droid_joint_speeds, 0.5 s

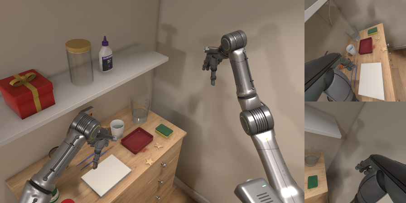R joints 124 12 30 15 -114 22, 710 -13 1321, 0 0 -100, 100 0 0, 114, tips 18 -13 147, 25 124 148, 5 125 149, -15 125 145, -33 123 122. L joints 40 110 113 113 -91 22, 421 488 1097, -13 6 -99, -97 18 14, 114, tips 18 13 147, 28 -124 148, 8 -124 149, -12 -48 79, -26 -46 71. Torso joints 487. Camera -246 383 1885, 79 -11 -60, -8 -99 8

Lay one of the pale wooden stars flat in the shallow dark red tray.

[-0.01, 0.00, 0.01, 0.00, -0.01, 0.00, 0.00, 0.000, 0.000, 0.000, 0.000, 0.000, 0.000, 0.000, 0.000, 0.000, 0.000, 0.000, 0.000, 0.000, 0.000, 0.000, -0.06, -0.42, 0.28, -0.33, 0.06, 0.13, 0.00, 0.000, 0.000, 0.000, 0.000, 0.000, 0.000, 0.000, 0.000, 0.000, 0.000, 0.000, 0.000, 0.000, 0.000, 0.000, 0.001]
